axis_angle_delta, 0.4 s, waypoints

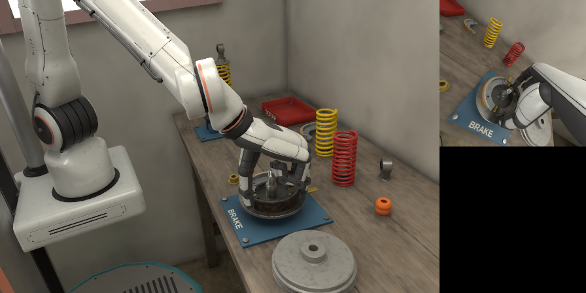R 433 -337 69, 0 0 -100, 99 -12 0, 66, tips 22 6 177, 21 125 178, 9 61 94, -14 58 83, -30 57 75. Base. Camera 138 -856 497, 29 84 -46, 92 -38 -11

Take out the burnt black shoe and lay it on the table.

position: 0.0 0.0 2.9; rotation: -0.15 -0.30 -0.94 0.1; gripper: 5.2; thumb: 0.1 2.6 -0.1; index: 0.2 -2.8 -0.2; middle: 0.0 0.2 -0.4; ring: -0.1 0.2 -0.4; little: 0.0 0.1 -0.3
base: 0.0 0.0 0.0
